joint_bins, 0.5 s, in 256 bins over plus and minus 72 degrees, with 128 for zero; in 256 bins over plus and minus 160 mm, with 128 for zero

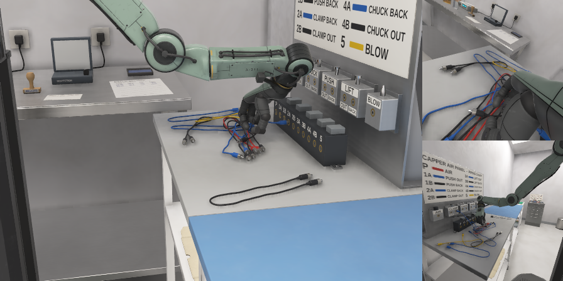R joints 6 34 57 33 -113 -101, 579 36 30, -20 -6 -98, -27 96 0, 10, tips 22 36 129, 23 78 130, 8 53 90, -13 48 80. Torso joints 744. Base. Camera 219 -1326 477, 17 93 -32, 98 -18 -1

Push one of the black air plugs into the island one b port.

129 127 130 128 127 129 23 128 128 128 128 128 128 128 128 128 128 128 128 128 128 128 128
